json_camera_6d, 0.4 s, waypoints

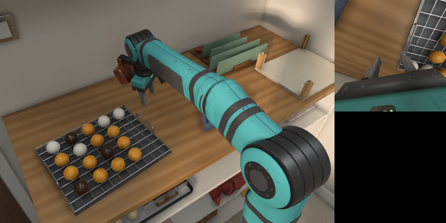R -71 -57 1035, 4 64 77, -42 71 -57, 53. Camera 781, 2 -73 -69
{"arm": {"position": [-0.071, -0.057, 1.035], "rotation": [0.908, 0.298, -0.295, -0.418, 0.706, -0.572], "gripper": 0.053}}

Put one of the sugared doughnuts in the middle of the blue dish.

{"arm": {"position": [-0.183, -0.027, 1.036], "rotation": [0.986, 0.131, -0.105, -0.166, 0.675, -0.719], "gripper": 0.053}}
